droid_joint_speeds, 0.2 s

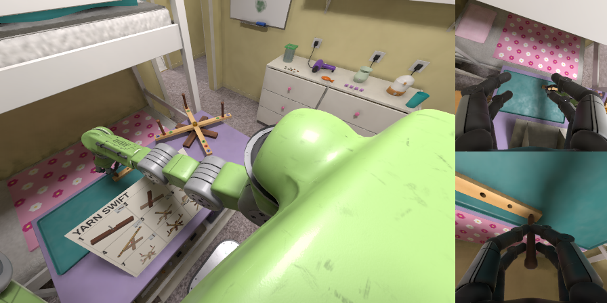R joints -14 58 10 22 29 -78 -85, 774 6 106, 37 21 -91, -50 87 0, 0, tips 18 -8 146, 18 5 146, -18 14 146, -18 -15 146. L joints -1 49 71 16 44 -125 149, 723 193 481, 57 0 -82, 20 -97 15, 65, tips 18 40 146, 18 -41 146, -18 -41 147, -18 41 146. Torso joints 666. Base. Head -50 52. Camera 84 -57 745, 39 -47 -79, -77 -64 0

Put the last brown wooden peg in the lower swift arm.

[0.00, -0.19, 0.46, 0.09, 0.15, -0.45, 0.21, 1.00, 0.000, 0.000, 0.000, 0.000, 0.000, 0.000, 0.000, 0.000, 0.000, 0.000, 0.000, 0.000, 0.00, 0.00, 0.00, 0.00, 0.00, 0.00, 0.00, 0.48, 0.000, 0.000, 0.000, 0.000, 0.000, 0.000, 0.000, 0.000, 0.000, 0.000, 0.000, 0.000, 0.000, 0.000, 0.000, 0.00, 0.00, 0.00]
